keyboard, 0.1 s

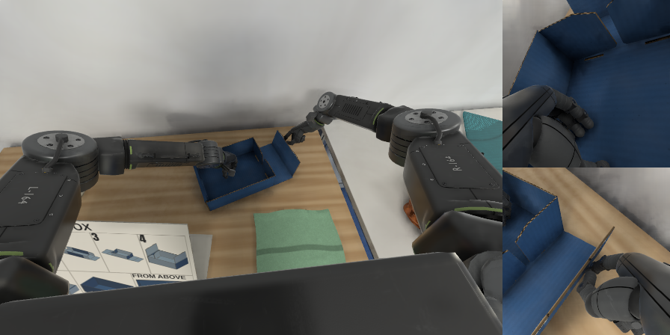R 162 580 455, -19 77 -62, -55 44 71, 0, tips 28 64 81, 23 91 102, 5 34 54, -9 31 50, -18 32 46. L -84 630 383, -6 99 -13, -43 -14 -89, 37, tips 13 -14 104, 18 -64 105, 3 -64 106, -10 -64 102, -23 -66 92. Base. Head -6 57. Camera 648, 0 84 54, 100 0 0

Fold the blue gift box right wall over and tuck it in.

R> a1 f1 i1 j1 L> z8
